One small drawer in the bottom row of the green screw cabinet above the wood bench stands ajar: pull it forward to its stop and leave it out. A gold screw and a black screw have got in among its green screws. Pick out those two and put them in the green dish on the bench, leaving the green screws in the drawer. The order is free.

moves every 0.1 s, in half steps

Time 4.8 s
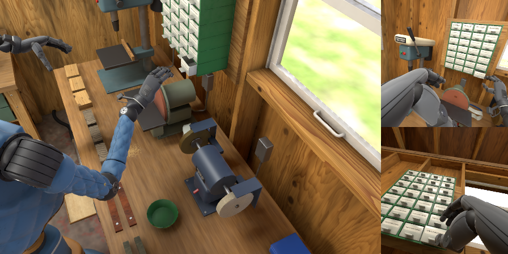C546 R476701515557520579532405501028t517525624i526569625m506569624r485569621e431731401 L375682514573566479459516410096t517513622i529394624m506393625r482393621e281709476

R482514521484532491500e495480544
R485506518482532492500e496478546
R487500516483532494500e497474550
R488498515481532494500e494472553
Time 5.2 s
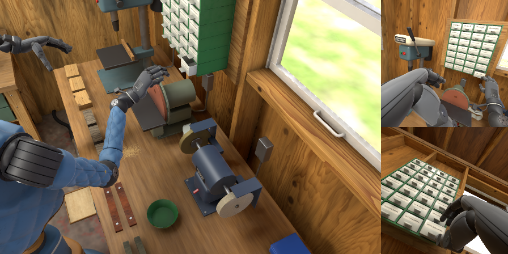C546 R473704519578525557526404506028t517525624i526569625m506569624r485569621e430726410 L375681514573566479459516410096t517513622i529394624m506393625r482393621e281709476

R493498515481532494500e482472556
R504498518485528495500e479468554
R536498527492516496500
R558498532497504499500
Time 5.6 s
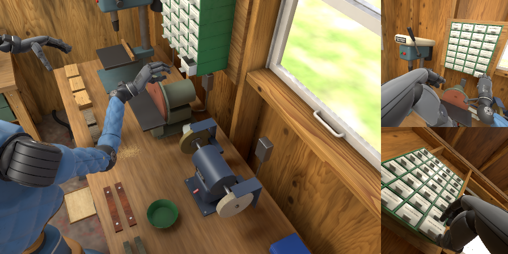C546 R476704524587526541524404511028t517525624i526569625m506569624r485569621e427719421 L375681514573566479460516410096t517513622i529394624m506393625r482393621e281709476

R553498523
R534498511
R514498503
hold
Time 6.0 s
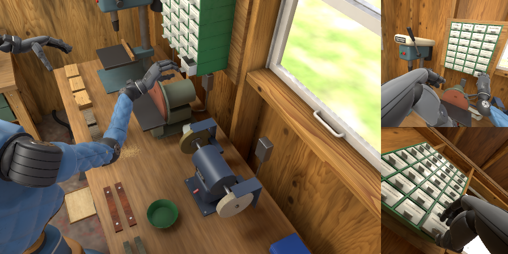C546 R485705528587526541524404511028t517525624i526569625m506569624r485569621e430714426 L376681514573566479459516410096t517513622i529394624m506393625r482393621e280709476

hold
R497496497
R501498497
R513500500
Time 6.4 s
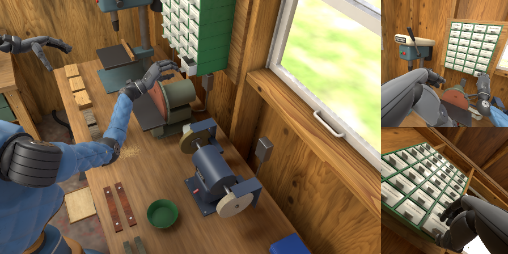C546 R485705528587527542524404512028t517525624i526569625m506569624r485569621e430714426 L375682514573566479459516410096t517513622i529394624m506393625r482393621e280709476

R522500501
R525500504
R525502504
R521498505
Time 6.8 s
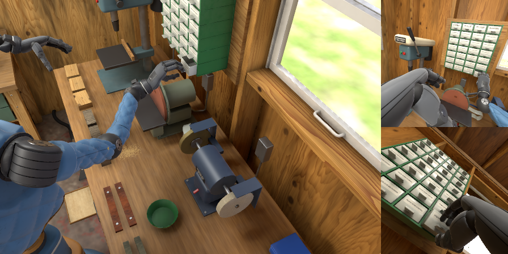C546 R490706530587527542524404511028t517525624i526569625m506569624r485569621e432711428 L376682514573566479459516410096t517513622i529394624m506393625r482393621e280709476

R514498503
R506496500
hold
Rt500501500i500498500r500498500
Rt500505500i499494500m500496500r500495500
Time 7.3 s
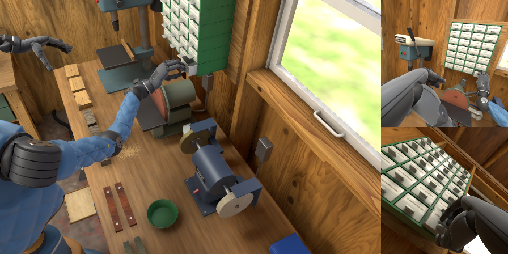C546 R492706530587526542524404511028t517525624i526569625m506569624r485569621e433709429 L376681514573566479459516410096t517513622i529394624m506393625r482393621e280709476

R499496496r500495500
Rt500504500i499494500m500496500r500494500
Rt500504500i499494500m500496500r500494500
Rt500504500i499494500m500496500r500494500
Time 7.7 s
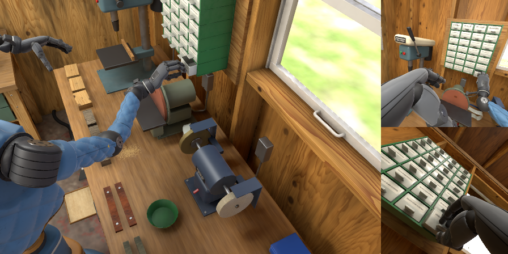C546 R492706530587527542524404511017t517530624i525562625m506565624r486562621e433709429 L376682514573566479459516410096t517513622i529394624m506393625r482393621e280709476

Rt500504500i499494499m500496500r501494500
Rt500504500i499494499m500496500r501494500
Rt500504500i500499499m500496500r501494500
Rt500504500i500499500m500496500r500495500
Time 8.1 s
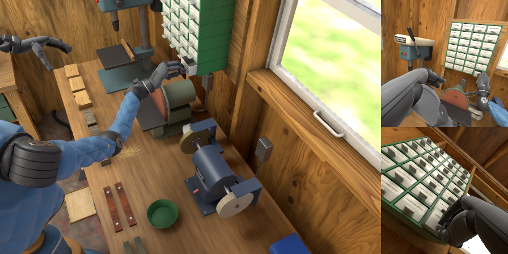C546 R492706530587526542524404511007t517535624i524557625m506560624r487555621e433709429 L375681514573566479459516410096t517513622i529394624m506393625r482393621e280709476

Rt500504500m500495500
Rt500504500i500499500m500495500
Rm500501500
Rt500504499i500496499m500499499
Rt501509497i499493498m500497498
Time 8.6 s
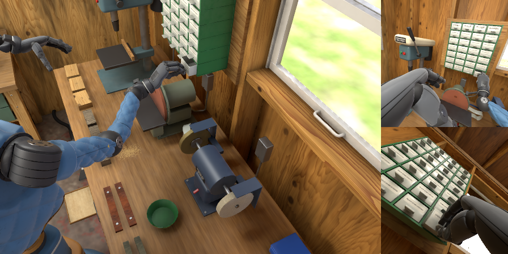C546 R492706530587526542524404511003t517538624i524558625m506558625r487552621e433709429 L375682514573566479459516410096t517513622i529394624m506393625r482393621e280709476

Rt501512495i499491497m500495498
hold
Rt501512496i499490497m500494498r500498500
hold
Ri499491497m500495498
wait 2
R491498493
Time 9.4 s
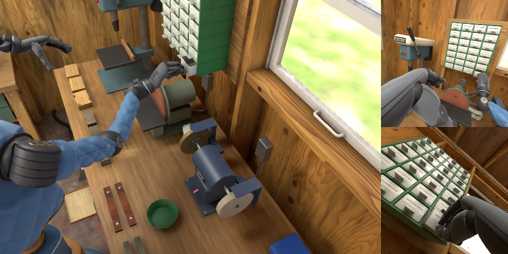C546 R492706530587526542524404511001t517539623i524556625m506557625r487550621e433709429 L375681514573566479459516410096t517513622i529394624m506393625r482393621e280709476

R481498488
R465498481
R452498473
R447498471
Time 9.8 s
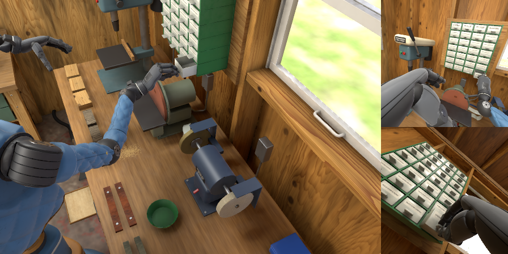C546 R484706526587526542524404512001t517539623i524556625m506557625r487550621e430715425 L376681514573566479459516410096t517513622i529394624m506393625r482393621e280709476

R449498472
R460498478500502500500e488516485
R475498484
R485498488
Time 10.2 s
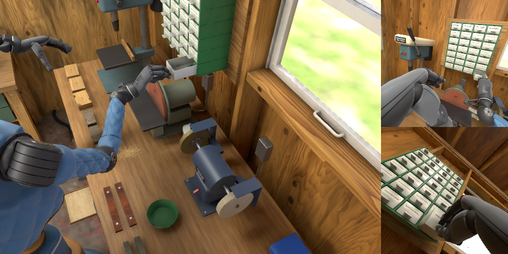C546 R476706523587526541524404511001t517539623i524556625m506557625r487550621e427720421 L375682514573566479459516410096t517513622i529394624m506393625r482393621e280709476

R488498490
R488498490
R488498491
R491498493
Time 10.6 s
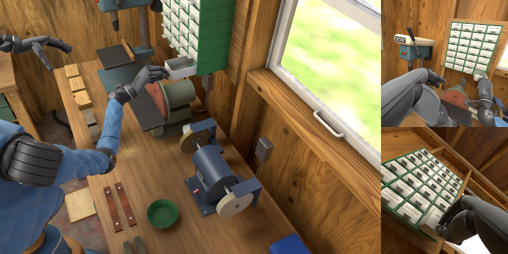C546 R475706522587526541524404511002t517539623i524557625m506557625r487550621e426721420 L376682515573566479459516410096t517513622i529394624m506393625r482393621e280709476

hold
hold
R496496495
hold
R496496495
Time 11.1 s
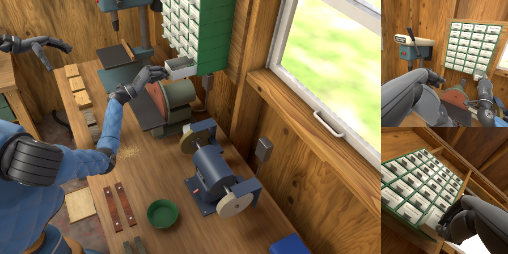C546 R475706522587526541524404511002t517539623i524557625m506558625r487550621e426721420 L376681514573566479459516410096t517513622i529394624m506393625r482393621e280709476

hold
R499496496
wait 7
Rt502511496
Rt501505499i500496499m500497499
Rt500499500i500501500m500501500
Rr500501500
Rt500499500i500502500m500502500r500502500
Rt500498500i500502500m500502500r500503500
Rt500497500i500503500m500503500r500504500
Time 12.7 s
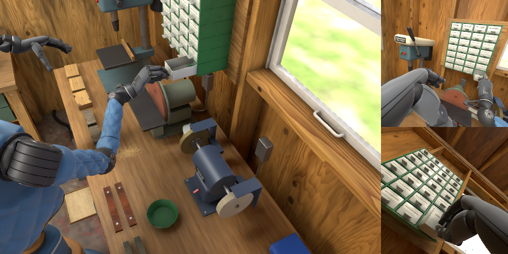C546 R475706522587527541524404511006t517537624i525559626m506560625r487551621e426721420 L375681514573566479459516410096t517513622i529394624m506393625r482393621e280709476

Rt500491500i501508500m500508500r499509500
Rt500490500i501508500m500508500r499514500
Ri501506499m500505499
Rr499508500
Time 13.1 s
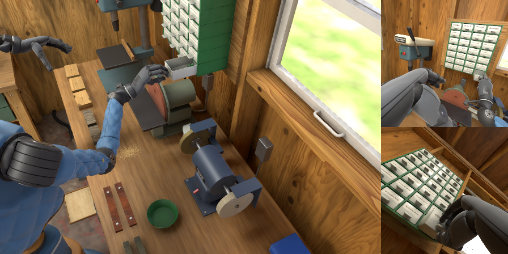C546 R475706522587527541524404511023t517528624i525567625m506567625r486564621e426721420 L375682514573566479459516410096t517513622i529394624m506393625r482393621e280709476

hold
hold
R491496493
R477496485
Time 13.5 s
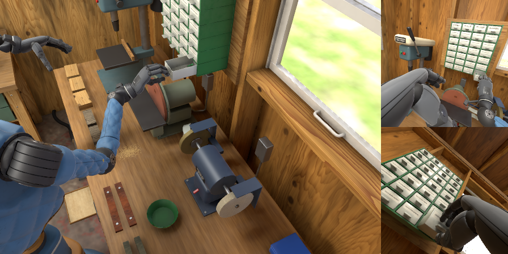C546 R475706522587527541524404511025t517526624i525568625m506567624r486567621e426721420 L375681514573566479459516410096t517513622i529394623m506393625r482393621e280709476

R470478481
R468452482
R481436490499500503500e502496506
R503434501496500508500e526478518
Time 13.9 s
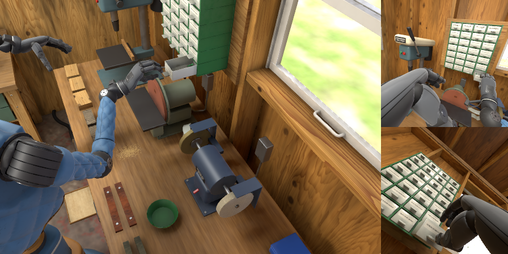C546 R468698519587528541525404512025t517526624i525568625m506567624r486567621e424723418 L375681514573566479459516410096t517513622i529394624m506393625r482393621e281709476

R515446507493500515500e530470525
R515468507487500524500e518472525
R510484505485500529500e511476524
R508486505486500531500e512472527
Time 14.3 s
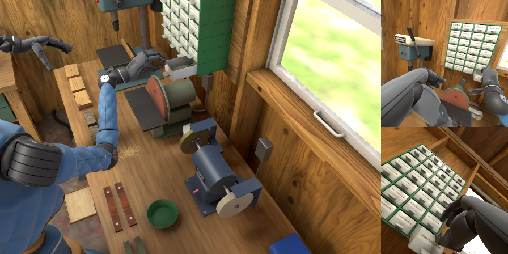C546 R471691521581545538540411520025t517526624i525568625m506567624r486567621e429717423 L376682514573566479459516410096t517513622i529394624m506393625r482393621e280709476

R508488505486500533500e515468529
R511490507486500533500e515462529
R514490508486500531500e517458530
R515490507486500531500e512458532
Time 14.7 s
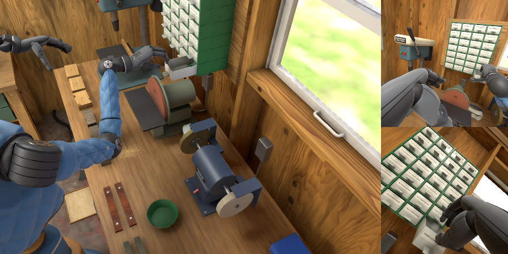C546 R473690523569564533558423527025t517526624i525568625m506567624r486567621e432710429 L375681514573566479459516410096t517513622i529394624m506393625r482393621e280709476

R515494507484500531500e501460532
R514492508486500531500e497456533
R512494509488500530500
R514494508487500528500
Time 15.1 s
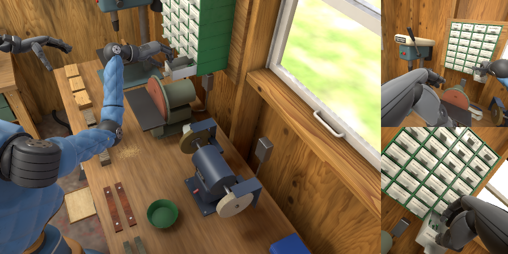C546 R476690525550584523576445536025t517526624i525568625m506567624r486567621e433701435 L375681514573566479459516410096t517513622i529394624m506393625r482393621e280709476

R510494505490500521500
R504494501494500513500
R502496499
R501496497499500503500
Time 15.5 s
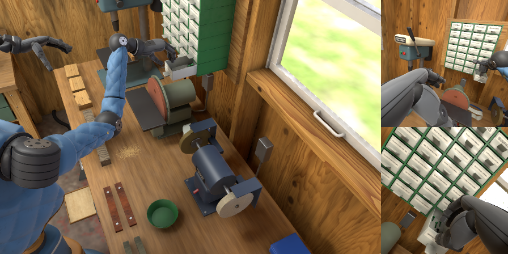C546 R477690526540590519581456539025t517526624i525568625m506567624r486567621e432696439 L375682514573566479459516410096t517513622i529394624m506393625r482393621e280709476

hold
hold
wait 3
R500496494
hold
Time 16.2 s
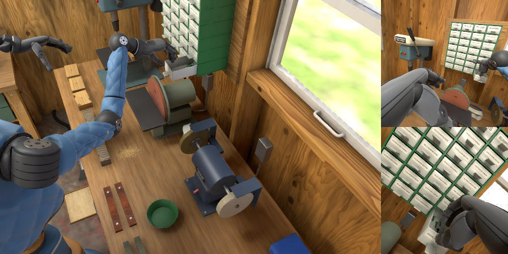C546 R477689526539590518581457539025t517526624i525568625m506567624r486567621e432695439 L375682514573566479459516410096t517513622i529394624m506393625r482393621e280709476

R500496494
hold
hold
hold
Rt515506500i501511501m500505502r500501500
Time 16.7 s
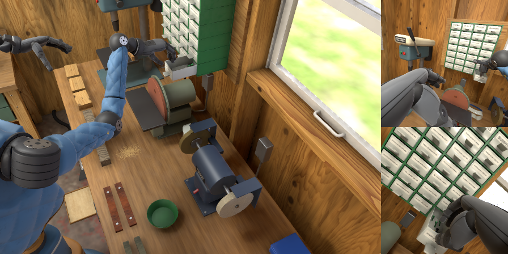C546 R477689526539590518581457539025t517526624i525568625m506567624r486567621e432696439 L375681514573566479459516410096t517513622i529394624m506393625r482393621e280709476

Rt539523492i503535498m500526505r499512502
Rt550543477i506559485m500558497r496542499
Rt537556462i506557476m500570482r495557490
Rt503558457i504538477m500558473r494561474
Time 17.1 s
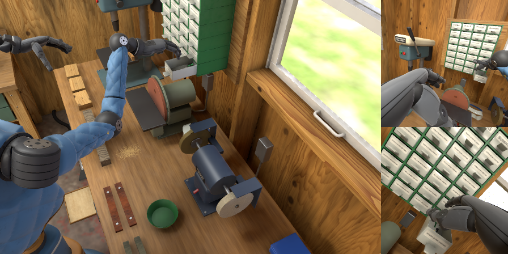C546 R477689526539590518581457539040t564554612i530613619m506608628r483594624e432696439 L375681514573566479459516410096t517513622i529394624m506393625r482393621e280709476

Rt489539470i502519484
Rt491515489i501505495m500507494r498514489
Rt495503498i499492506m500495504r500501499
Rt501498501i497470514m500477514r501489509
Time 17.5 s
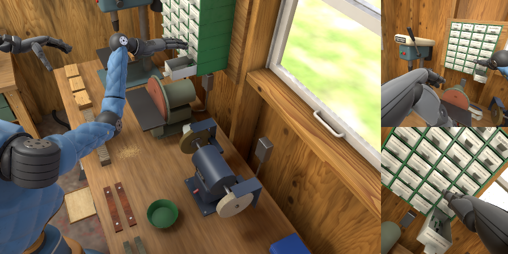C546 R477689526539590518581457539027t562600576i533638602m506648607r479640601e432696439 L375681514573566479459516410096t517513622i529394624m506393625r482393621e280709476

Rt503497502i495453508m500456512r503468513
Rt505495503i496455499m500448502r505450507
Ri497470492m500458493r504453497
Rr502472493
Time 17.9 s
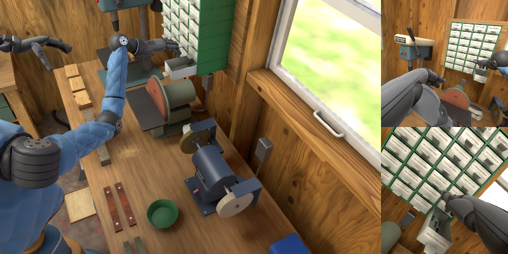C546 R477689526539590518581457539000t566596579i528585607m506592614r483591611e432696439 L375682514573566479459516410096t517513622i529394624m506393625r482393621e280709476

hold
Rr500496498
R501498497
R507506502499500503500
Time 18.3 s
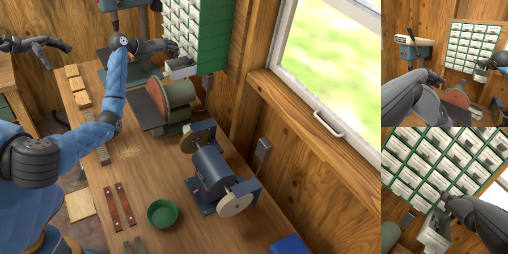C546 R477689526539590518581457539000t566595579i527581605m506585611r484580606e433696439 L375681514573566479459516410096t517513622i529394624m506393625r482393621e280709476

R513518506498500505500
R521534510496500508500
R526546514495500510500
R525552510497500510500
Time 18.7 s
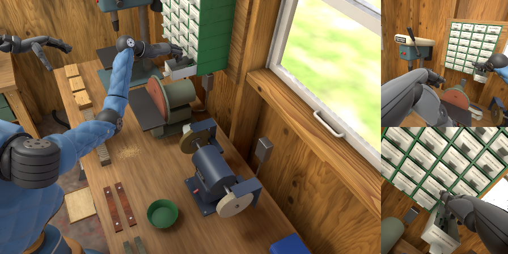C546 R481697529534593515584463540000t566595579i527581605m506585611r484579606e433693439 L375682514573566479459516410096t517513622i529394624m506393625r482393621e280709476

R517552506499500509500
R509544501496500508500
R501534497496500508500
R497522497498500507500
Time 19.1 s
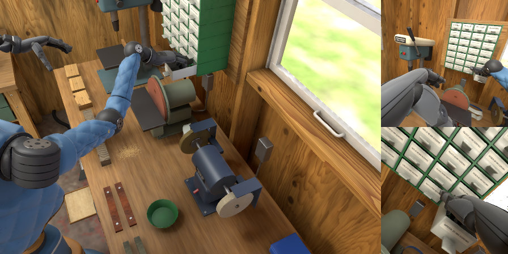C546 R484707530528595513586469541000t566595579i527581605m506585611r484579606e433693439 L376681514573566479459516410096t517513622i529394624m506393625r482393621e280709476

R497514497
R499506496499500503500
hold
hold
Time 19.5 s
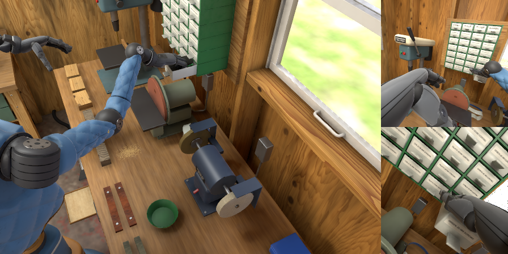C546 R484710530526596512587472541000t566595579i527581605m506585611r484579606e433693439 L375681514573566479459516410096t517513622i529394624m506393625r482393621e280709476

R495498493
R493498492
R491498493
R491498493
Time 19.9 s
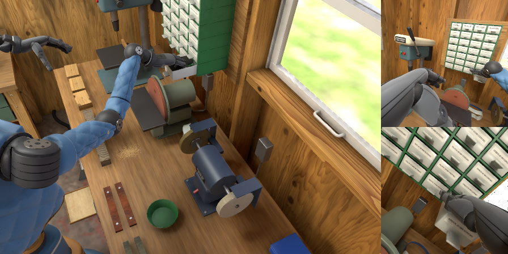C546 R483710529526596512587472541000t566595579i527581605m506585611r484579606e433694439 L376682514573566479459516410096t517513622i529394624m506393625r482393621e280709476

R491496493
R491496493
R492492495
R492488495
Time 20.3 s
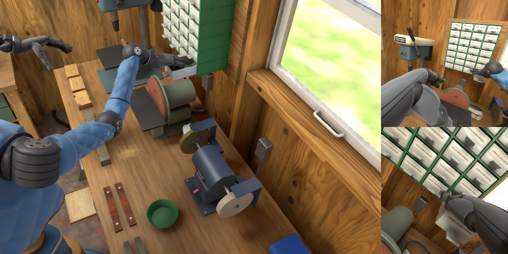C546 R481710529526596512587472541000t566595579i527581605m506588611r484579606e432695439 L376682514573566479459516410096t517513622i529394624m506393625r482393621e280709476

R492484495m500495499
R492484495
R492484495m500493499
R490486495
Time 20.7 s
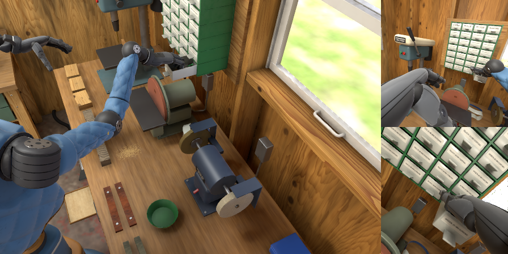C546 R481707528526596512587472541000t566595579i527581605m506588611r484579606e432695439 L376681514573566479459516410096t517513622i529394624m506393625r482393621e280709476

R490486495m500492499
R490486495m500492498
R485486493m500492498
R482484492
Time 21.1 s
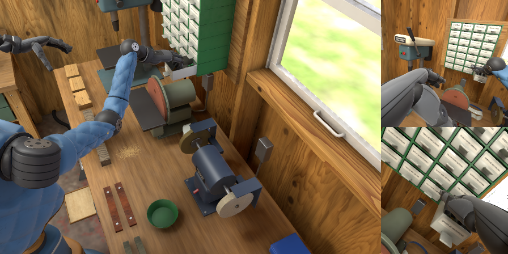C546 R480704528526596512587471541000t566595579i527581605m506586610r484579606e432695439 L376682514573566479459516410096t517513622i529394624m506393625r482393621e280709476

R481488490499498503500m500493499
R482492492i500494496m500491495r500494495
R490498495m500493496r501493495
R500504500t499501500i500494496
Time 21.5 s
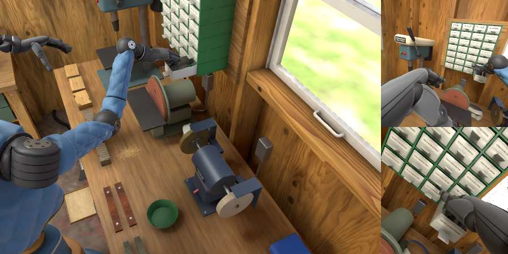C546 R477702527525596512587472542000t566595579i527576602m506579606r485575602e431695439 L375681514573566479459516410096t517513622i529394624m506393625r482393621e280709476

R507504502t497501500i500496498m500495498r500496498
R506500500t495502499i500496498r500496498
R506498500i500496498m500496498r500496498
R506500500t495502499i500496498m500496498r500496498
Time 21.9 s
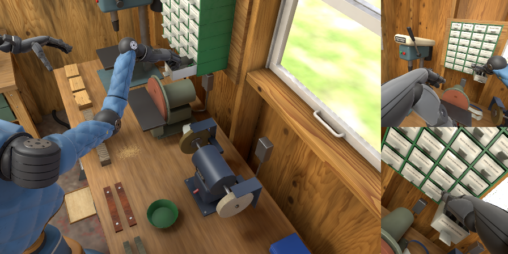C546 R478703528525596512587473542000t562597578i527571599m506575604r485570599e431694440 L376681514573566479459516410096t517513622i529394624m506393625r482393621e280709476

R506502498t496502499i500497498m500496498r500497498
R504502499t506498501
R504502499t506497501i500498499m500497500r500497499
R501502497t506497501i500498499m500498498r500498498
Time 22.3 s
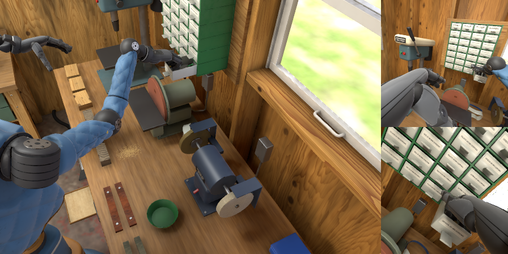C546 R480704528525596512587473542000t564596579i526568597m506570602r485566597e432694440 L376681514573566479459516410096t517513622i529394624m506393625r482393621e280709476

R499502496i500498498m500498498r500498498
R499502496i500498499m500498499r500497499
Ri500498499m500498500
Rr500498500
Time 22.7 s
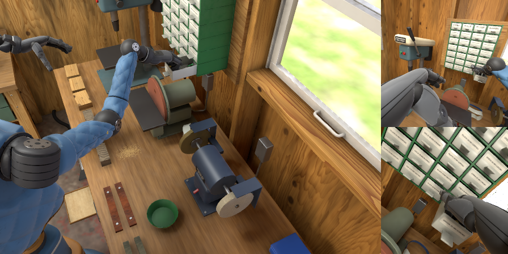C546 R480705528525596512587473542000t566595579i526566596m506568601r485563596e432695439 L376681514573566479459516410096t517513622i529394624m506393625r482393621e280709476

hold
hold
R501494497i500503502m500502503r500503502
R504492501501500497500i500505504m500506504r500506504
R506492500m500506504
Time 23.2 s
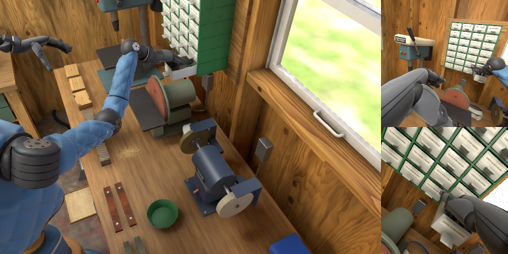C546 R480704528525596512586472542000t566595579i526568597m506570603r485565598e432694440 L375681514573566479459516410096t517513622i529394624m506393625r482393621e280709476

R506492498i500506504m500507504r500506504
R501484497i501512506m500511505r499512506
R496476495i501510504m500511505r499510505
R491460493499500503500i501507503e505478509
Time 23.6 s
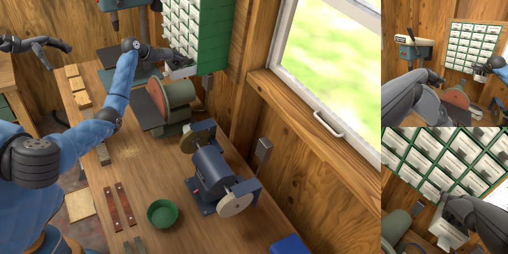C546 R481703529526596512586472542000t566595579i527577603m506579609r485574604e432693440 L376682514573566479459516410096t517513622i529394624m506393625r482393621e280709476

R490446489498502505500e507468512
R493440486496500508500
R496442484495500510500
R501456485496500508500
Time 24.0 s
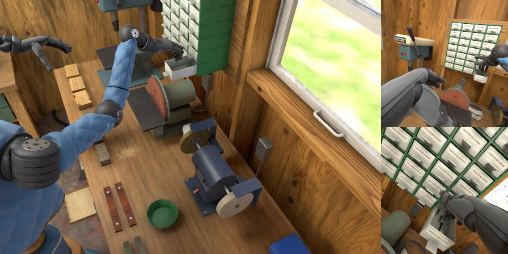C546 R479690526520597510588477542000t566595579i527581605m506585611r484578605e434686443 L375681514573566479459516410096t517513622i529394623m506393625r482393621e280709476

R500474489498500505500
R502488493
R501494496
R499496496
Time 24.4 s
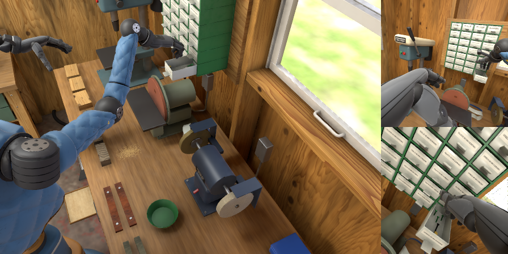C546 R480687525518598508588480542000t566595579i527581605m506585611r484578605e434684443 L376682514573566479459516410096t517513622i529394624m506393625r482393621e280709476

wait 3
Rt503497502i500501502
Rt512479514i500506511m500503503r500496499
Rt507448533i501515518m500508508r502482495
Rt479420542i502523515m500514511r502468481
